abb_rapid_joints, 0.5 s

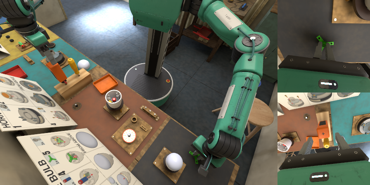R joints 99 34 -87 71 -85 99 -129, 717 -255 257, 0 1 -100, -25 -97 0, 70. L joints 91 39 -119 46 111 -70 -22, 749 494 21, 1 0 -100, -42 -91 0, 11. Torso joints 595. Base. Camera 958 278 657, -52 -21 -83, -43 90 3
T_ROB_R: MoveAbsJ [98.8,34.4,-87.4,70.6,-85.4,99.2,-128.9], vmax, fine, tool0;
T_ROB_R: g_MoveTo 70.0;
T_ROB_L: MoveAbsJ [90.9,39.3,-118.9,45.7,111.0,-70.0,-22.0], vmax, fine, tool0;
T_ROB_L: g_MoveTo 11.4;
Set_torso [594.8];
Set_base [0.0,0.0,0.0];

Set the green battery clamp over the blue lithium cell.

T_ROB_R: MoveAbsJ [98.7,34.4,-87.4,70.7,-85.4,99.2,-128.9], vmax, fine, tool0;
T_ROB_L: MoveAbsJ [99.1,41.3,-119.7,50.8,110.5,-75.7,-19.4], vmax, fine, tool0;
T_ROB_L: g_MoveTo 0.0;
Set_torso [595.8];
Set_base [0.1,-0.1,0.0];
